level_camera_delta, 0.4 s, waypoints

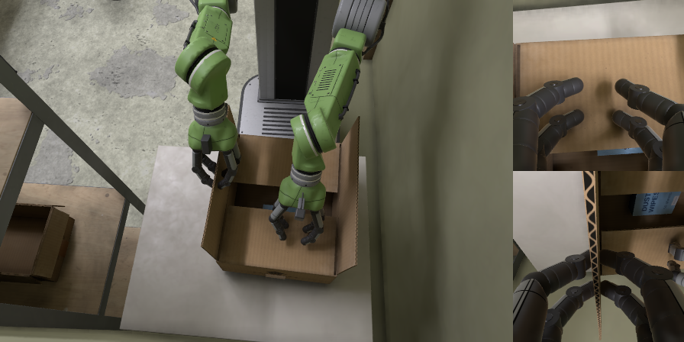R -111 730 309, 0 90 -43, 99 -7 -13, 0, tips 18 -7 146, 18 7 146, -18 7 147, -18 -7 147. L 50 809 211, -11 87 -49, -98 0 21, 30, tips 18 23 147, 18 -23 147, -18 -23 147, -18 23 147. Camera 957, -4 91 40, 100 4 0

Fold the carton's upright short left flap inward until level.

R499498500t500499500i500501500m500501500r500499500 L500475505500500500528t500516500i500483500m500481500r500519500
